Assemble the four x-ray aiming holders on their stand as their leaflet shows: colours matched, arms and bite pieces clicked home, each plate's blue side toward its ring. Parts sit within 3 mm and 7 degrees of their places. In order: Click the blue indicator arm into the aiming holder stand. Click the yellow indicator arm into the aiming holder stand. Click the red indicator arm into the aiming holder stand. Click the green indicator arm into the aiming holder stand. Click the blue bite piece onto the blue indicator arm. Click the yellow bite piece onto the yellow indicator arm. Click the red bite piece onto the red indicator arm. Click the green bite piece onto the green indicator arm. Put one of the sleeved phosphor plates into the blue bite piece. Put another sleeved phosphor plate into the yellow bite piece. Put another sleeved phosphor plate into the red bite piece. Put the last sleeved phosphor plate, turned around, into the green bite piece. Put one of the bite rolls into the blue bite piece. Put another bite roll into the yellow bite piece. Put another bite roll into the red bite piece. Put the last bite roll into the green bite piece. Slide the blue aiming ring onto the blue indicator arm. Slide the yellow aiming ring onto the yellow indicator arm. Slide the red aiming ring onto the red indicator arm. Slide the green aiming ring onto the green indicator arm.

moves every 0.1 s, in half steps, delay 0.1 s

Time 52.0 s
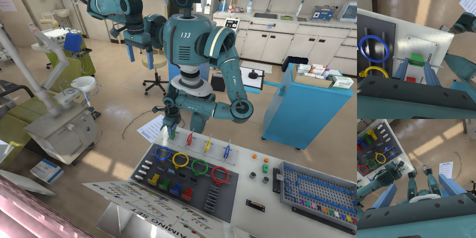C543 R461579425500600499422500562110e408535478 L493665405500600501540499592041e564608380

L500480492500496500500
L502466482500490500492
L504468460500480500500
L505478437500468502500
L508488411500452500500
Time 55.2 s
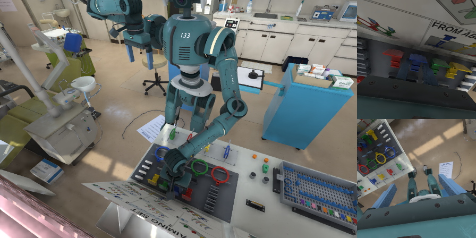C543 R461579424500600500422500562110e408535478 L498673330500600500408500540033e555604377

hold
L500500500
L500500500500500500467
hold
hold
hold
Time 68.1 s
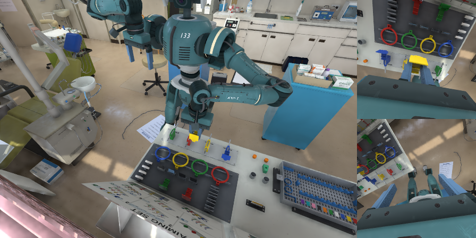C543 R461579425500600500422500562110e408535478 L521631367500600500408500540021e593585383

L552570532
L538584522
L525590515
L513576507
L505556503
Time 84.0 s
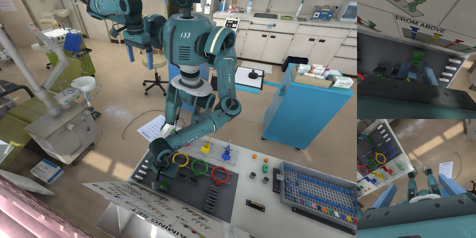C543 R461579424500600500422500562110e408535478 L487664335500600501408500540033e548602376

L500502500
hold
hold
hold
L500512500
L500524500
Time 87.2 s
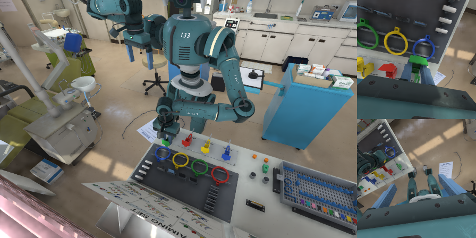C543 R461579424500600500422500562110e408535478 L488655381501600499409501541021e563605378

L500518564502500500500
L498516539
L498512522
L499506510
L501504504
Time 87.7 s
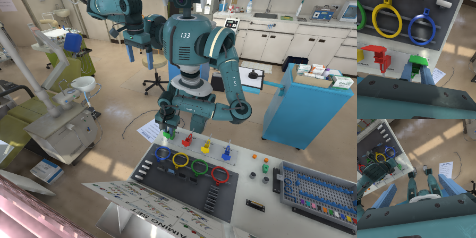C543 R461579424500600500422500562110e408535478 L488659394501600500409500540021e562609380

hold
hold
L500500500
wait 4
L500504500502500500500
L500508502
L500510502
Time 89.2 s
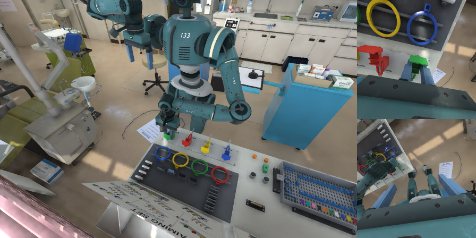C543 R461579424500600500422500562110e408535478 L489663395500600501409500540021e562611381

L500518500
L500524500
hold
hold
L500516500
L500508500
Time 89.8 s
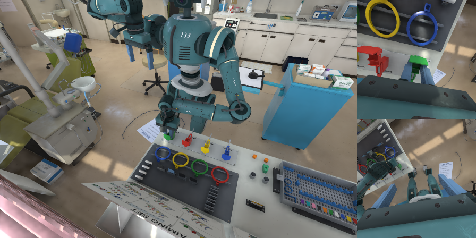C543 R461579425500600499422500562110e408535478 L488663395500600500409500541021e562611381

L500500502
L500494502
hold
hold
L500494502502500499512
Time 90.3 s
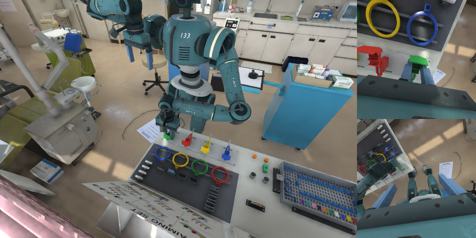C543 R461579424500600500422500562110e408535478 L488663395500600500409500540021e562611381

hold
hold
hold
hold
hold
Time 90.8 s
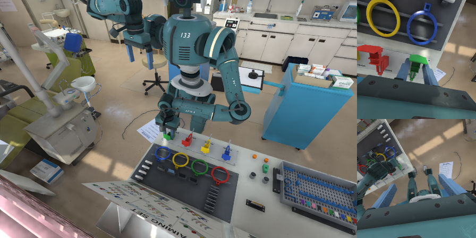C543 R461579424500600500422500562110e408535478 L488663395501600501409500540033e562611381

L500486500
L500470500500502500500
L500448498500510500500
L503428495500520500481
L506408485500530500500
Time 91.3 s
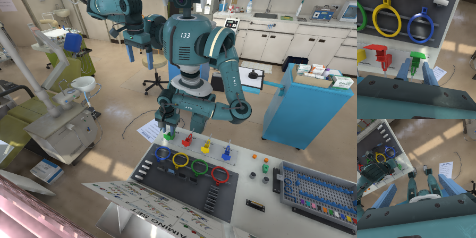C543 R461579424500600500422500562110e408535478 L489654395501600501411500545033e562609380

L509398473500538500500e501436471
L514398460500544500500e512418470
L520406447500548500500e523412475
L523422434500550500500e526432486
L528440422500550500500e530454495
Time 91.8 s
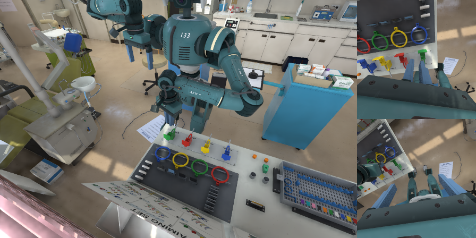C543 R461579425500600500422500562110e408535478 L492629384500600501435500576014e564591373

L530466415500550500500
L533488411500550500500
L532516413498550500500
L529538417498552500500
L527566424498554500500
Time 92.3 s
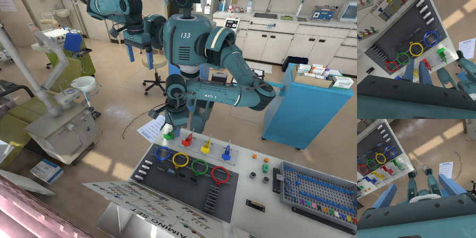C543 R461579424500600499422500562110e408535478 L500625362500600501475499597014e572584373

L523584432498554500500
L520598447498552500500
L514604460500548500500
L508604475500542502500
L504594484498536501500
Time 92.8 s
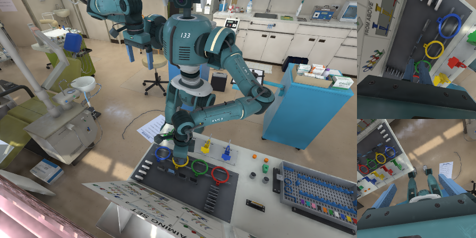C543 R461579424500600499422500562110e408535478 L505648347500600502521498598014e574590375

L502574492498526500500
L501554496498516500500
L500534500498510500500
L500520500500506500500
L500508500
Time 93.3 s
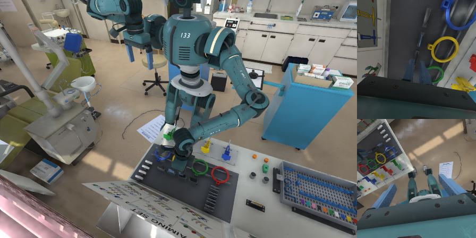C543 R461579424500600500422500562110e408535478 L505664345500600501539499592014e572596376

L500504500
hold
L500502500
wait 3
L498510500500502502500
L498522500
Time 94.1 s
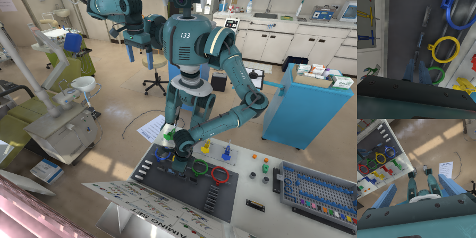C543 R461579424500600500422500562110e408535478 L505665345500600501539499592014e572597377

L500526502
L500524502
L500514500
hold
hold
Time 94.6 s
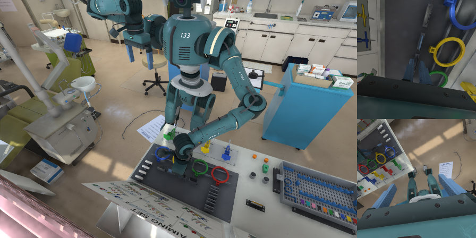C543 R461579424500600500422500562110e408535478 L505670345499600501540499592014e571599377

L500500500498500500486
hold
hold
hold
hold
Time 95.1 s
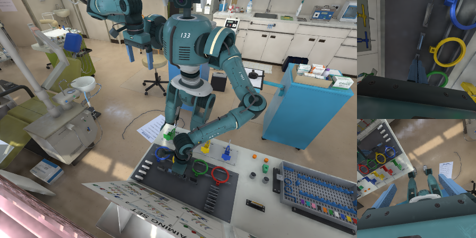C543 R461579424500600500422500562110e408535478 L505670345499600500540500592000e571599377

hold
L500486500
L500470500
L505450503
L511436505
L527420509499500498500
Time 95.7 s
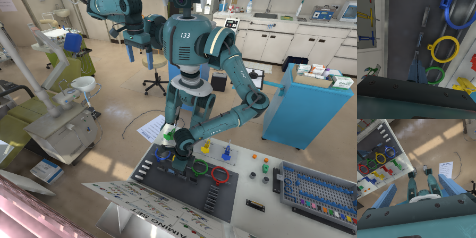C543 R461579424500600500422500562110e408535478 L506662345499600500540500592000e573597377

L542410515499500496500
L557408521499500496500
L568414525499500496500
L576422527500500494500
L581428529500500494500
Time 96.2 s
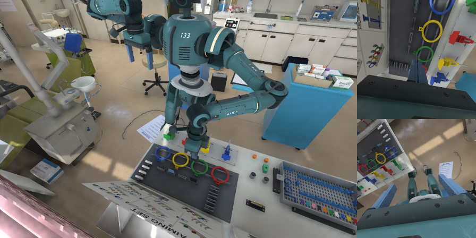C543 R461579424500600500422500562110e408535478 L520639350503600498540501591000e586586379

L587440532500500494500
L593454534500500494500
L587476532
L579498530501500496500
L566522525501500496500
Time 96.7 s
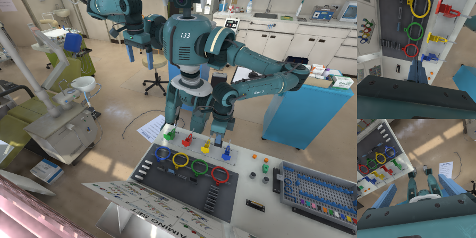C543 R461579425500600500422500562110e408535478 L543628358507600497540500591000e605575390

L553542520499500496500
L540562512
L531574510501500496500
L519566507
L507550504
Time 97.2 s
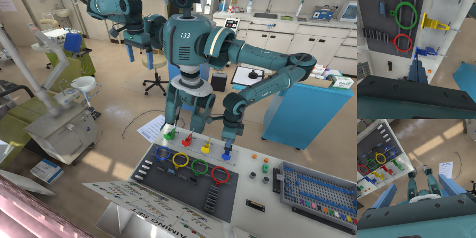C543 R461579424500600500422500562110e408535478 L555642362511599497540499592000e613570399

L502532500498500500500
L500518500
L500510500
L500506500
hold
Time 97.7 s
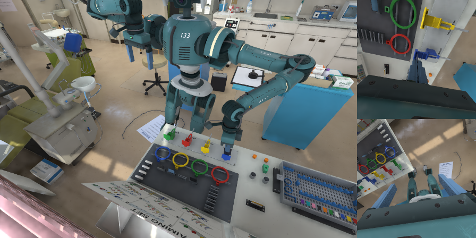C543 R461579424500600500422500562110e408535478 L555649363511599496540499592000e613571398

hold
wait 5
L497504495
L494506492
L496508493
L499508498
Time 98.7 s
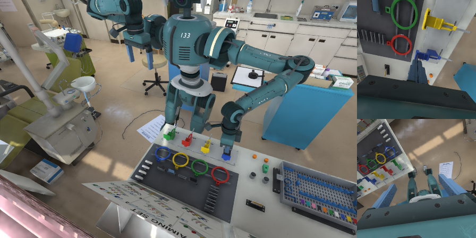C543 R461579424500600500422500562110e408535478 L554649362511599496540499592000e612572397

L498506501
L498504501
L498504501
L498508500
L500510500504500507500
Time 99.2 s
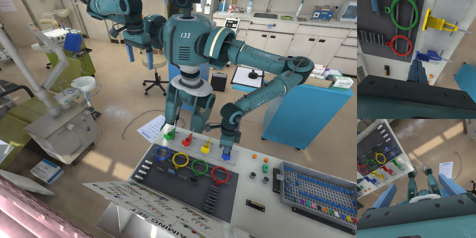C543 R461579424500600500422500562110e408535478 L554651362511599496540499592000e612572397

L502512499506500516500
L502512499506500518500
L502512499505500514500
L502508500
L500506500501500502514
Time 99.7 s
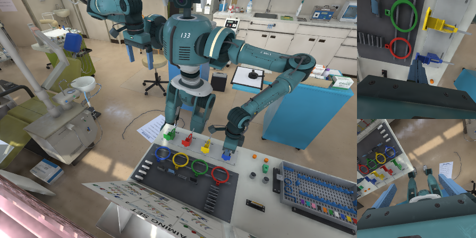C543 R461579425500600500422500562110e408535478 L555654361500600501540499592000e613570398

hold
L500502500
hold
hold
hold
L498484500
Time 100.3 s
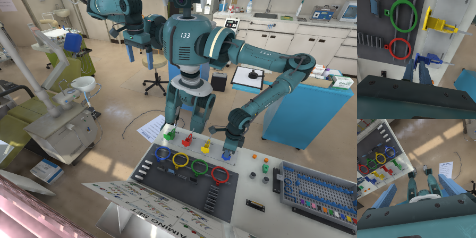C543 R461579424500600500422500562110e408535478 L555655361500600501540499592014e613570399

L495470497
L484466490
L469472482
L450488471
L434506461
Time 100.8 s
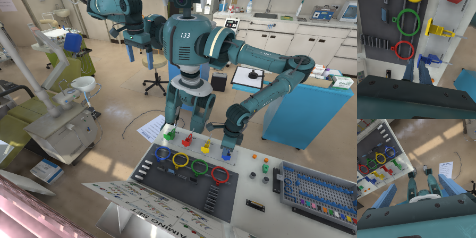C543 R461579425500600500422500562110e408535478 L550648359500600501540499592014e612571397

L418526450e433554440
L408540446e419554438
L409548444e413552445
L416552450
L434546461
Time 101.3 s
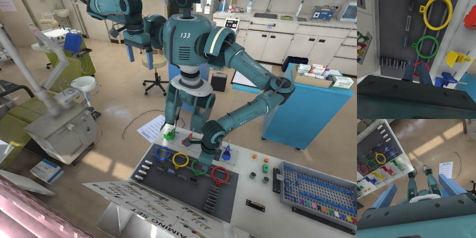C543 R461579424500600500422500562110e408535478 L527657345500600502540498592014e594585383

L452538471
L471526482
L486516490
L493508494
L497506497
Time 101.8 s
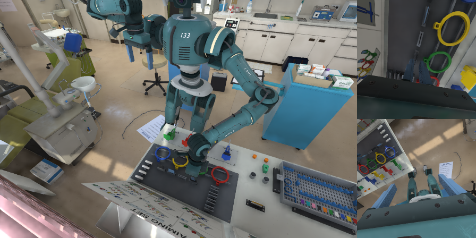C543 R461579424500600500422500562110e408535478 L518664340500600501540499592014e580592378

hold
hold
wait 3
L498510500
L498520501
L500526502
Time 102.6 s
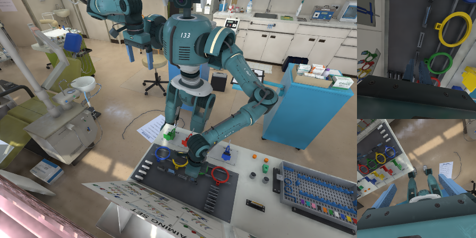C543 R461579424500600500422500562110e408535478 L517666340500600501540499592014e580593378

L502524500
L502516500
hold
hold
L500498500500500500486
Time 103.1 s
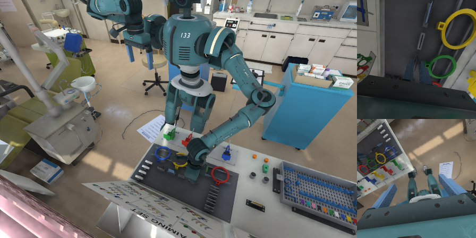C543 R461579424500600500422500562110e408535478 L517670340500600501540499592014e579595378

hold
hold
hold
hold
hold
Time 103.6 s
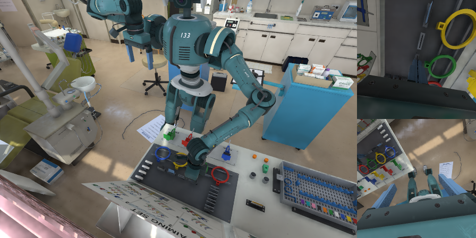C543 R461579424500600500422500562110e408535478 L517670340500600501540499592000e579595378

L500486500
L500470500
L500450502
L501434502
L501412504499500498500
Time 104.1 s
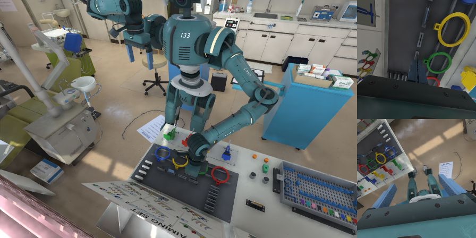C543 R461579424500600500422500562110e408535478 L517662340500600501540499592000e580593378

L504396509499500496500
L506388516499500496500e517458498
L511392523499500496500
L514402533499500496500
L518416542500500494500
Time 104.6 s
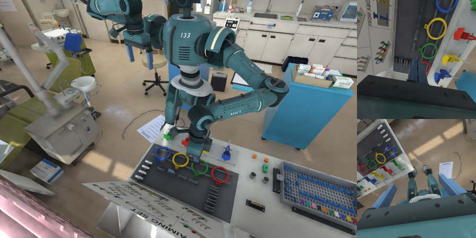C543 R461579424500600500422500562110e408535478 L519635344503600499540500592000e585583378

L524436551500500494500
L526460560499500496500
L527486563499500496500
L527512563
L526540562501500496500
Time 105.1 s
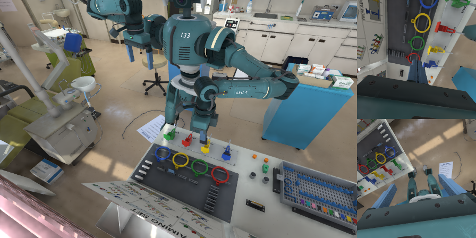C543 R461579425500600500422500562110e408535478 L526623359507600497540500591000e593578381

L525562558499500496500
L521580547499500496500
L516586535
L509574521500500498500
L505554512
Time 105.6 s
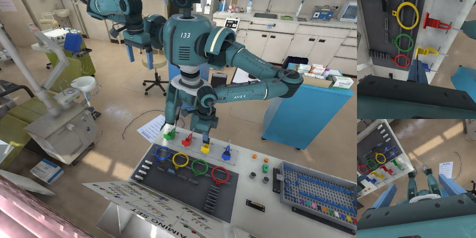C543 R461579424500600500422500562110e408535478 L532641371510599496540499591000e600580386

L501534504
L501522502
L500510500
L500504500
L500502500
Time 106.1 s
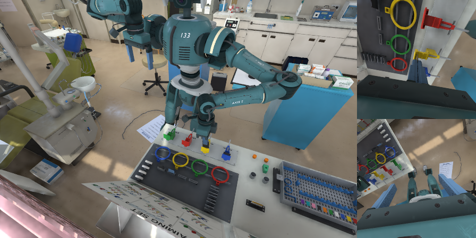C543 R461579424500600500422500562110e408535478 L532648372511599496540499592000e600582386

hold
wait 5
L499502496500498500500
L496506491500496500500
L498508493
L499508498
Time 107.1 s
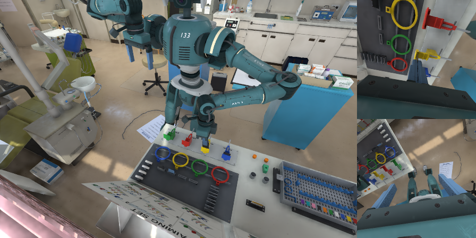C543 R461579425500600500422500562110e408535478 L532649371511599496539499592000e599582386

L498506500
L496504501
L498506501
L500508500
L500510500502500507500
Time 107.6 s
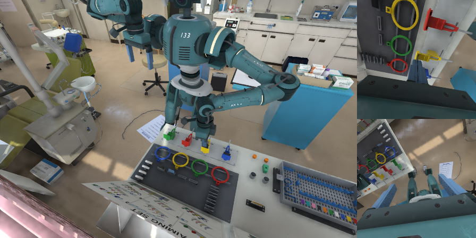C543 R461579424500600500422500562110e408535478 L532651371511599496539499592000e599583386

L502510499505500514500
L504512499506500516500
L504512499505500514500
L502508499502500509500
L500504498501500502514
